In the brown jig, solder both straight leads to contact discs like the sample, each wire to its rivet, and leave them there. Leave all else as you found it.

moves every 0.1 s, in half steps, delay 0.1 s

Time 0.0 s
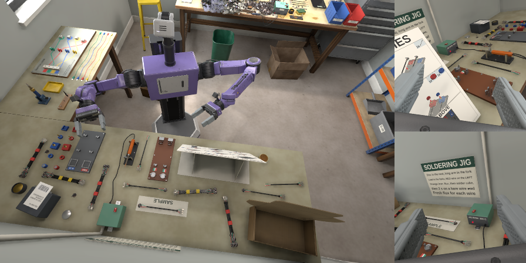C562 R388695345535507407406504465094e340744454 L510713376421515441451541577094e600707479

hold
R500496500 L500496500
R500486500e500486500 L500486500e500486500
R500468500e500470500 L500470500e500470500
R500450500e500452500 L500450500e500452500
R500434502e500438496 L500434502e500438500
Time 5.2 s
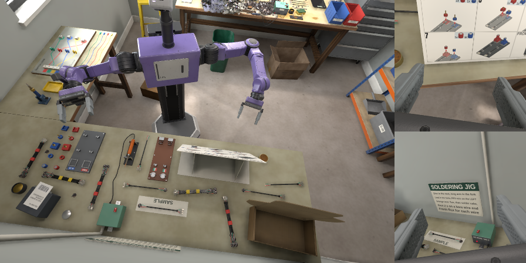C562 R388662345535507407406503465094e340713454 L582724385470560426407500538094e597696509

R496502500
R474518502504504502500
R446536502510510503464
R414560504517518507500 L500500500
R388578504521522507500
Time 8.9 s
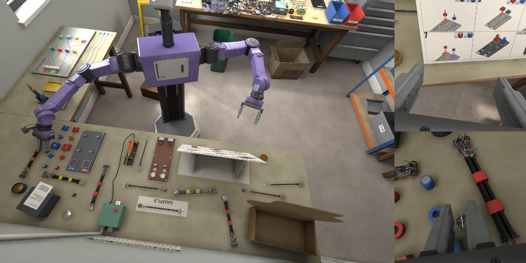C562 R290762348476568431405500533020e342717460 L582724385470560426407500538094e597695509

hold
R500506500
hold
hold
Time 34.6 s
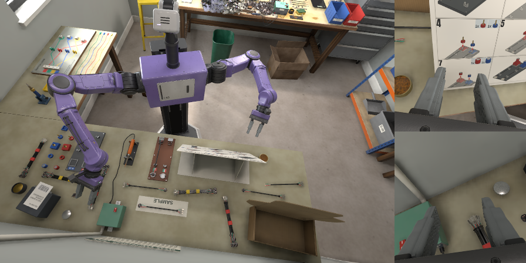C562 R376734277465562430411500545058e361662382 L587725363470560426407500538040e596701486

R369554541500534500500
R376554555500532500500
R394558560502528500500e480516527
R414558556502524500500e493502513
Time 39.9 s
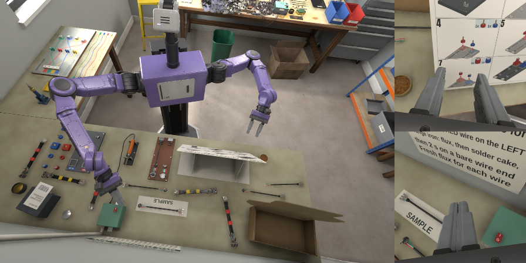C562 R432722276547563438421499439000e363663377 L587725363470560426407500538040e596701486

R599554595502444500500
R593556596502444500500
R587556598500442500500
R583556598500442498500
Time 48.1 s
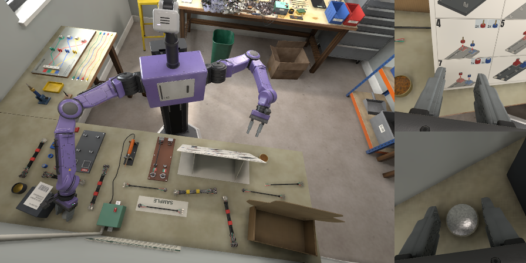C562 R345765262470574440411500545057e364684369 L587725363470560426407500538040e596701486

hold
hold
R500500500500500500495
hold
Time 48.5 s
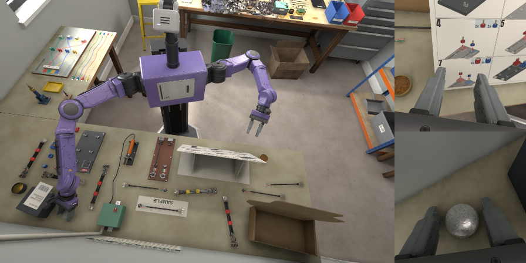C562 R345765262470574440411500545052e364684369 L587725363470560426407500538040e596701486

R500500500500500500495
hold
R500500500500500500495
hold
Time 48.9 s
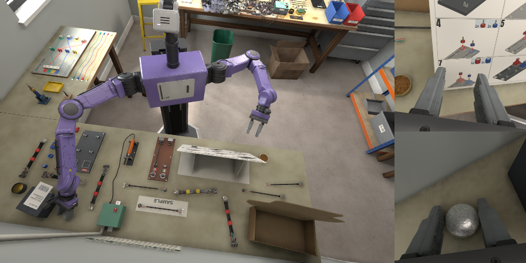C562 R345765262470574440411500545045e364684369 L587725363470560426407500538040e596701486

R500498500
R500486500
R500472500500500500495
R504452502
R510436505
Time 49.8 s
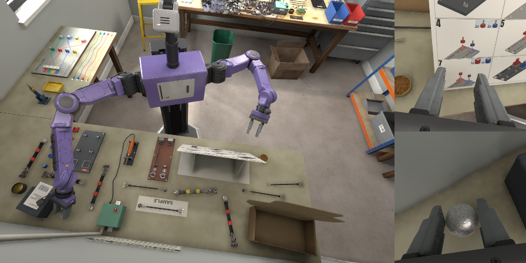C562 R350751264471574440410500544045e360679375 L587725363470560426407500538040e596701486

R605406537500490500500
R613408538500490500500
R619412536500488500500
R623418533500488500500
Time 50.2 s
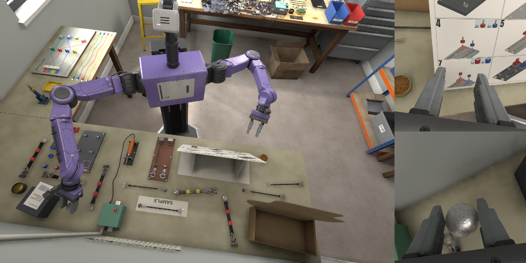C562 R366737270474574438408500539045e356676381 L587725363470560426407500538040e596701486

R628426527500486500500
R636436523500486500500
R641452512500486500500
R647468504500486500500
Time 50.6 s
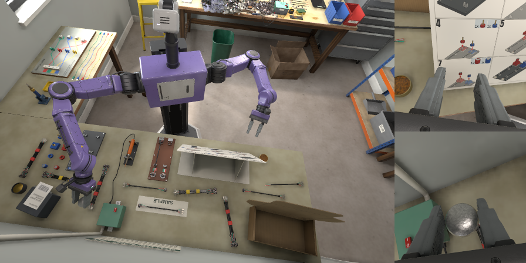C562 R385727273478574436405500533045e358670381 L587724363470560426407500538040e596701486

R646490492500484500500
R645510482502484500500
R640532472500484498500
R636548462500484498500
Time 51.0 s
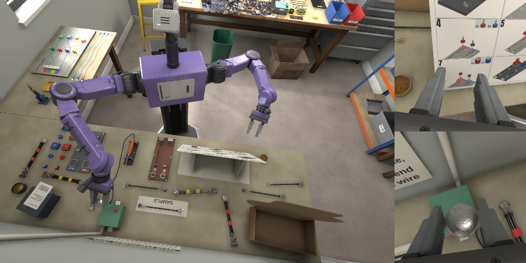C562 R407727271483574435403499525045e368663372 L587725363470560426407500538040e596701486

R629564455500484498500
R625572449500484498500
R616580446500486500500
R606582446500488500500
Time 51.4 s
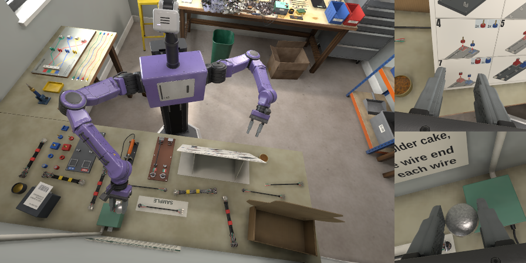C562 R426737264488575434402500518045e382665360 L587725363470560426407500538040e596701486

R591584451500490500500
R573582461498490498500
R552576472
R531566482
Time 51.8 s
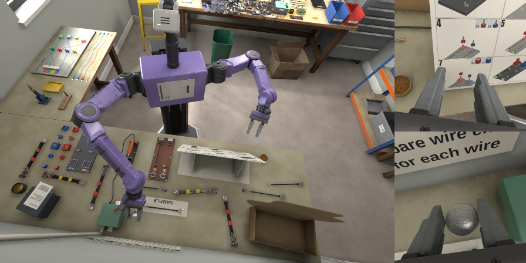C562 R438749258491575434401500513045e393671351 L587725363470560426407500538040e596701486

R513544491
R504524496
hold
hold
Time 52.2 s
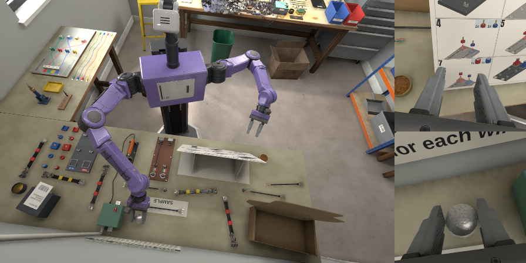C562 R440755257492574433401500512045e396675350 L587725363470560426407500538040e596701486

hold
R500512500
R500524500
R500538500
R500544500
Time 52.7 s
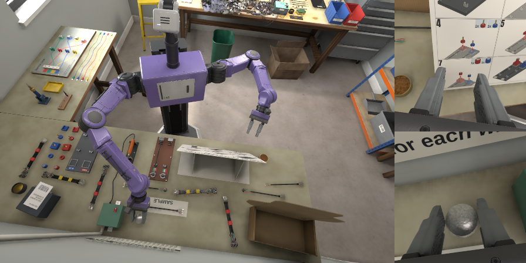C562 R440757257492574433401500512045e396676349 L587725363470560426407500538040e596701486

R498544500
R498538500
R498530500
R500520500
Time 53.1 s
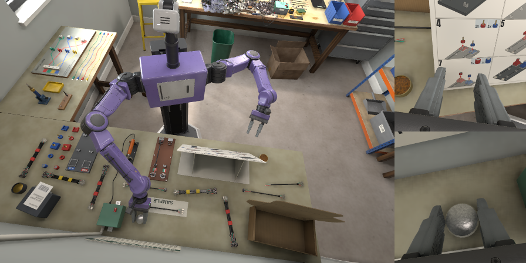C562 R440763256492574433401500512045e398680348 L587725363470560426407500538040e596701486

R500514502
hold
hold
hold
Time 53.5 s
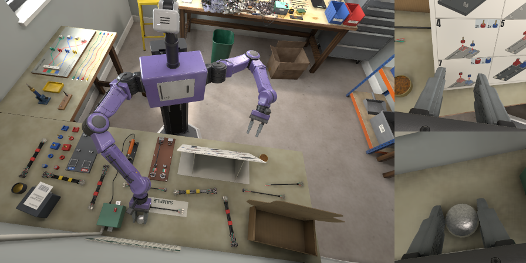C562 R440765256492574433401500512045e398681348 L587725363470560426407500538040e596701486

R500500500502500500510
hold
hold
R500500500500500500500
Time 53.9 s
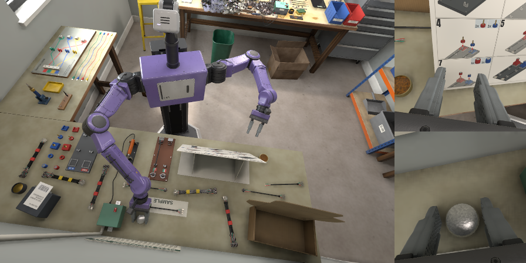C562 R440765257492574434401500512055e398681348 L587725363470560426407500538040e596701486

R500498500 L502496502
R500486500 L513478511500492500500
R500470500 L528456522500486500500
R500450504500498500500 L545428537500476500500
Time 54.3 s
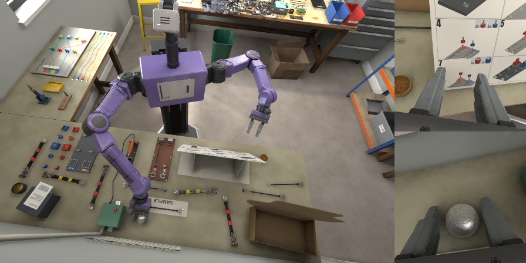C562 R440765257492574434401500512055e398680348 L588723363471560426407500537040e595701488

R501434510498496500500 L558406548500470500500
R500418524496492500500 L566392557500464500500
R501406542494486500495 L572386559500462500500e476496528
R503396564490478501500 L574384561500460500500e481492521
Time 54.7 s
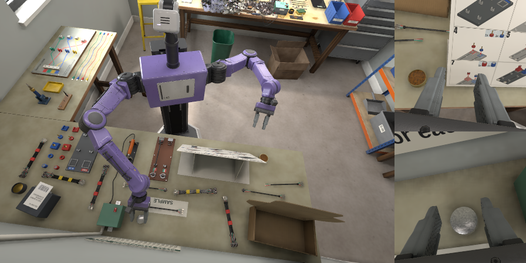C562 R440755258493574433400500510053e393673351 L596710370482560422402500522040e591702492

R506390582488472501495 L575382563500460500500e487486517
R507390598486468501500 L573384563500460500500e493482511
R508392608484466499495 L570386561500462500500
R510400616484462499500 L562400554500466500500
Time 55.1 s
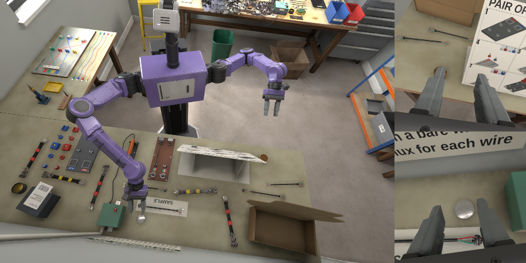C562 R441739270503569428400500496040e380665361 L607693379499560420400500502040e590700494

R508412618484460497500 L551416545500472500500
R510428612486462497500 L534444530
R509444596486468497500 L519468517
R509464568490478497500 L508486505
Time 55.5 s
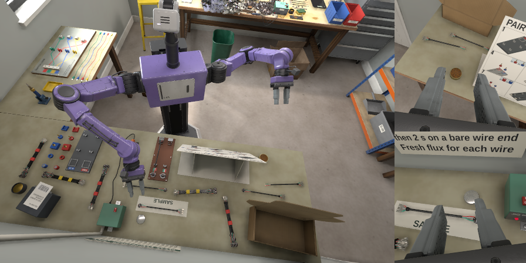C562 R442726287518563424403500477040e365665374 L615680386510560421401500488040e591697494

L504496500500498500500
hold
hold
hold
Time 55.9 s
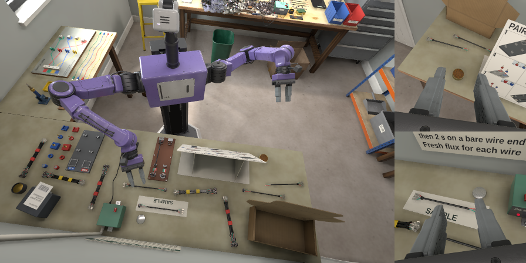C562 R443722293524560424405500470040e361667378 L616679386511560421401500487040e591697494

hold
hold
hold
B500500498
B500500492
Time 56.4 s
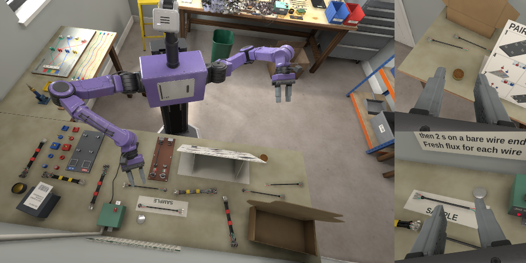C562 R443722293524560424405500470040e361667378 L616679386511560421401500487040e591697494

B500500482
B500500471
R496500500 L498500498 B500500462
B500500453
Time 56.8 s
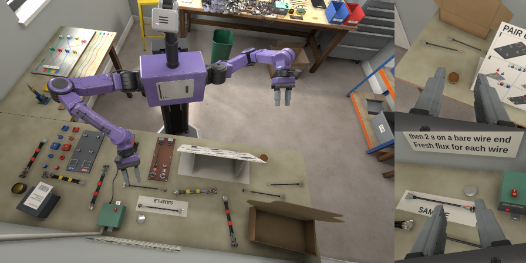C562 R432722296519560422403500477040e356667386 L611680377505560420400500494040e594697486

L498500498 B500500445
L498500498 B500500437
R498500500 L498498498 B500500431
B500500424
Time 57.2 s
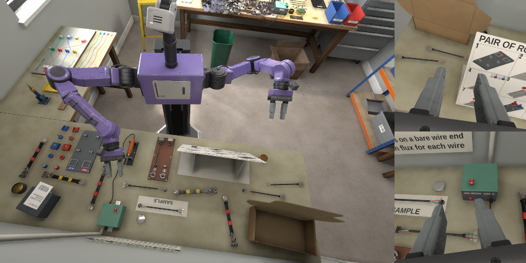C562 R408722305506560420400500493040e348668407 L597680355492560421401500510040e598697465

L497498499 B500500419
R498500501 B500500415
B500500413
B500500411
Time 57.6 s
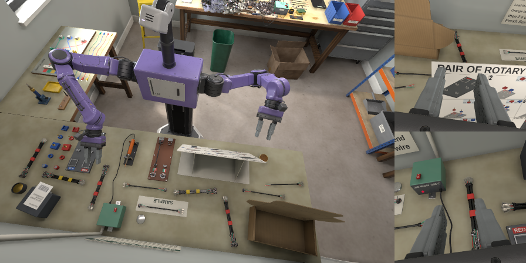C562 R377722324487560421401500516040e342668437 L573679329474560425405500533040e599697436

L500500500 B500500410
B500500410
B500500411
B500500414
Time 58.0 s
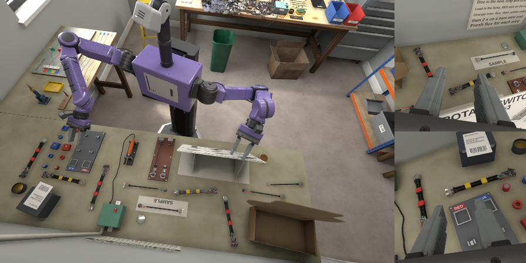C562 R349722352469560426408500539040e343668470 L541679309456560433416500555040e593697406

B500500418
B500500423
B500500429
L502500501 B500500436
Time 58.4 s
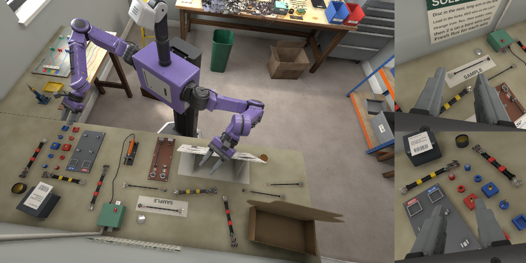C562 R332722381453560435419500558040e351668498 L509679298443560444430500571040e581697382

B500500444
B500500452
B500500461
R501500498 L503500499 B500500470
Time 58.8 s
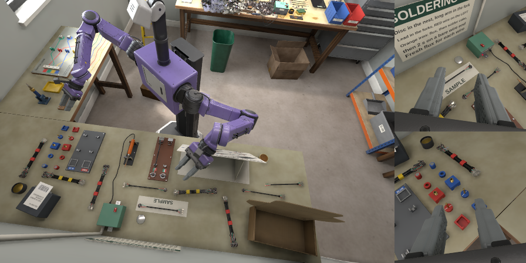C562 R324722401445560442428500569040e359668514 L488679294436560453441500580040e571697367

B500500479
R502500496 L504500500 B500500489
R502498496
B500500499
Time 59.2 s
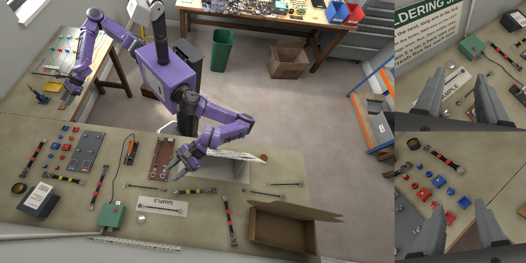C562 R322722407443560444430500572040e362668518 L482679294434560455444500583040e568697364

B500500497
B500500495
B500500492
B500500490
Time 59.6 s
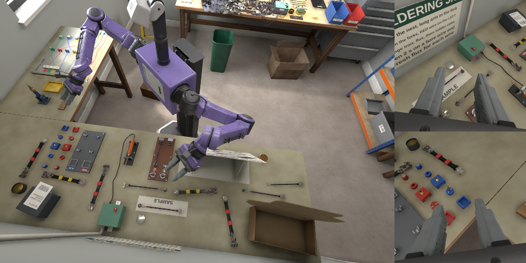C562 R322722408442560445431500573040e362667519 L481679294434560456445500583040e567697363

B500500488
B500500488
B500500487
B500500485
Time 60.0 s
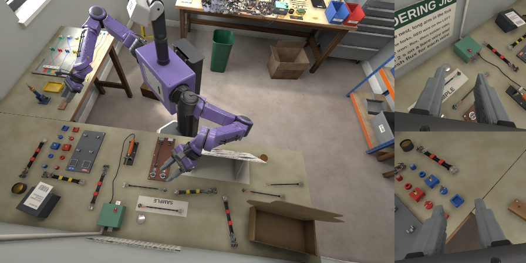C562 R321722413440560447434500575040e365667523 L476679294432560458447500585040e564697360

B500500483
B500500482
B500500482
B500500482
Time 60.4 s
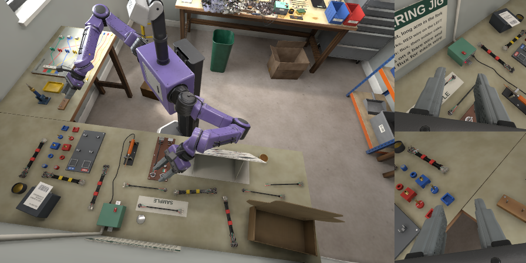C562 R319722421438560450437500578040e368667528 L468679294430560461452500588040e560697356

B500500481
B500500481
B500500481
B500500481
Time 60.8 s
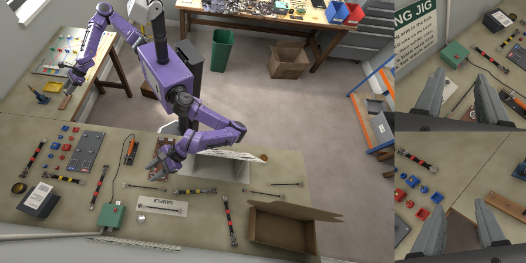C562 R318722429435560453441500581040e373667534 L461679294428560465456500590040e555697351

B500500481
B500500481
B500500482
B500500483
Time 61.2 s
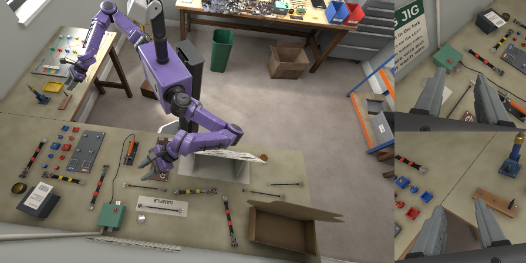C562 R317722437433560457446500584040e377667539 L453679295427560469461500592040e550697347

B500500484
B500500485
B500500486
B500500488
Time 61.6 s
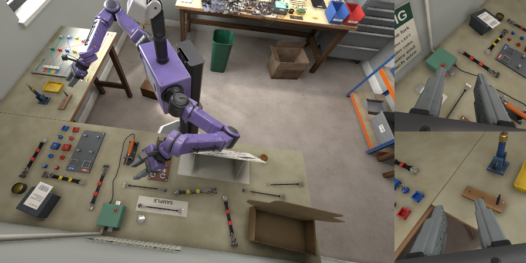C562 R317722444431560459449500586040e381667543 L446679296425560472465500594040e545697344

B500500490
B500500492
B500500493
B500500494
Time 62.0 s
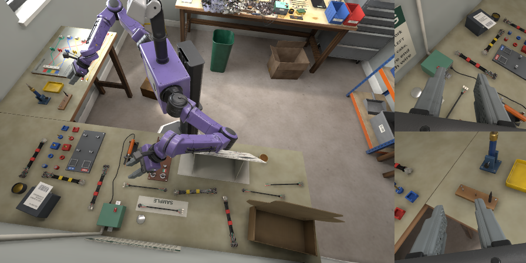C562 R317722448430560461451500587040e384667545 L442679297425560474467500594040e543697343

hold
hold
B500500499
hold
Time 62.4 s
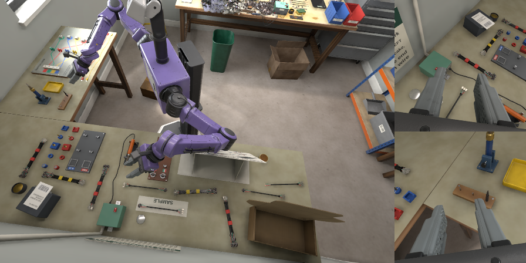C562 R317722449430560462452500588040e384667546 L441679297424560474468500595040e542697342

B500500498
B500500497
B500500496
B500500495
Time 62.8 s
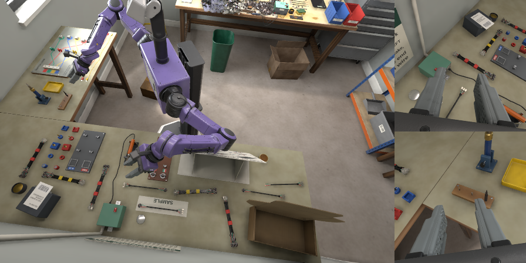C562 R317722450429560462453500588040e385667546 L440679297424560475469500595040e541697342

B500500495
B500500493
B500500493
B500500492
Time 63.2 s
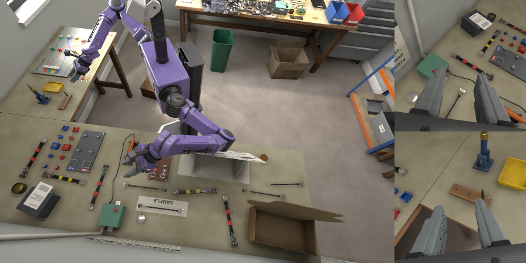C562 R317722452429560463454500589040e387667548 L438679298424560476470500595040e539697341

B500500492
B500500491
B500500491
B500500491
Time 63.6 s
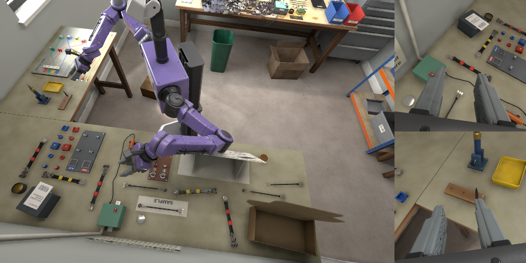C562 R317722456428560465456500590040e389667550 L434679299423560478472500596040e537697339

B500500491
B500500490
B500500490
B500500490
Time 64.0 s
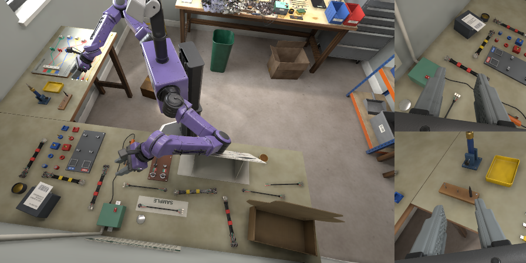C562 R317722460427560467459500591040e392667552 L430679300423560480475500597040e534697337

B500500491
B500500491
B500500491
B500500491
